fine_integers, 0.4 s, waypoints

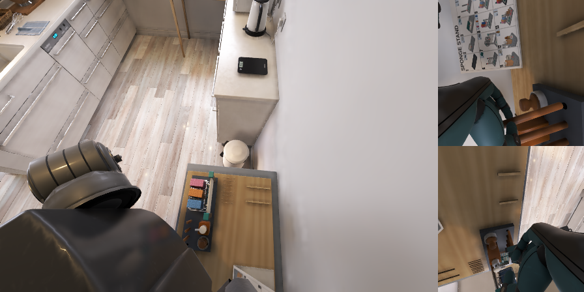R -90 -136 258, 94 29 -18, -31 50 -81, 9, tips 18 30 107, 18 64 108, 7 44 74, -10 40 66. L -13 16 135, 78 27 -56, -32 95 2, 1, tips 18 -34 106, 19 -55 108, 7 -45 63, -10 -43 56. Base. Camera 197 45 886, 25 30 -92, 77 -64 0
-9033,-13624,25849,-10522,14310,-4850,911,1770,2977,10658,1783,6412,10762,668,4364,7393,-998,4026,6552,-1285,1627,13467,-3410,21440,2065,121,1793,-3419,10629,1868,-5543,10817,662,-4537,6311,-1005,-4277,5581,0,0,0

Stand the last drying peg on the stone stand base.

-8967,-13575,25877,-10531,14382,-4874,930,1768,2912,10636,1786,6393,10753,666,4377,7348,-1000,4025,6561,-1258,1346,13067,-3049,21199,2488,0,1809,-3821,10428,1971,-5028,10509,662,-4444,6318,-1005,-4277,5679,-4,3,3
